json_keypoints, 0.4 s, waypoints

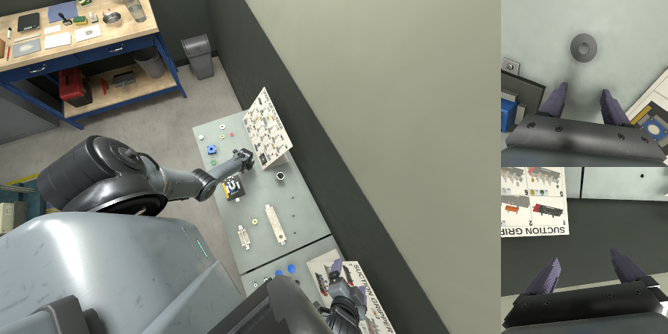R 363 -300 394, 71 0 -71, 0 100 0, 94. L 378 336 16, 0 0 -100, 100 0 0, 62. Base. Head 53 71. Camera 191 42 1063, 19 26 -95, 80 -60 0
{"right": {"points": [278.1, -300.5, 478.5, 363.0, -357.1, 393.5, 362.8, -243.1, 393.8]}, "left": {"points": [377.4, 336.9, 135.8, 418.7, 336.4, 15.8, 336.5, 336.6, 15.7]}, "base": [0.0, 0.0, 0.000], "head": [0.931, 1.244]}

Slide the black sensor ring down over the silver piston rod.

{"right": {"points": [278.0, -300.7, 478.3, 362.9, -357.3, 393.3, 362.7, -243.3, 393.6]}, "left": {"points": [378.8, 337.6, 157.8, 419.2, 338.0, 37.6, 337.0, 337.6, 38.1]}, "base": [-0.1, -0.1, 0.000]}
